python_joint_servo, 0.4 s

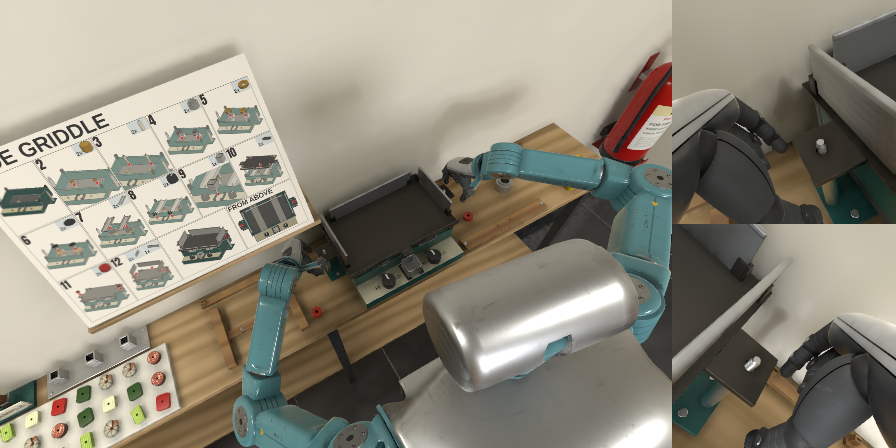R joints 84 65 -73 115 57 -71 53, 543 -294 74, -1 3 -100, 100 -1 -1, 39, tips 15 10 125, 15 83 125, 6 44 74. L joints 48 34 -27 116 45 -84 52, 545 146 73, -1 -42 -91, -100 1 1, 38, tips 15 -10 124, 15 -83 125, 6 -44 74. Torso joints 242. Base. Camera 71 209 912, 54 -16 -83, -45 -88 -12
right.servo_j([1.474, 1.135, -1.267, 2.004, 1.002, -1.232, 0.926])
right.gripper.move(0.039)
right.move_thumb(0.015, 0.010, 0.125)
right.move_index(0.015, 0.083, 0.125)
right.move_middle(0.006, 0.044, 0.074)
left.servo_j([0.845, 0.588, -0.479, 2.019, 0.787, -1.474, 0.899])
left.gripper.move(0.038)
left.move_thumb(0.015, -0.010, 0.124)
left.move_index(0.015, -0.083, 0.125)
left.move_middle(0.006, -0.044, 0.074)
torso.move(0.242)
base.move(0.000, 0.000, 0.000)

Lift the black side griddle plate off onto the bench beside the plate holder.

right.servo_j([1.485, 1.045, -1.272, 2.022, 0.950, -1.317, 0.997])
right.move_index(0.015, 0.084, 0.125)
right.move_middle(0.006, 0.043, 0.074)
left.servo_j([0.876, 0.519, -0.534, 2.016, 0.720, -1.499, 0.948])
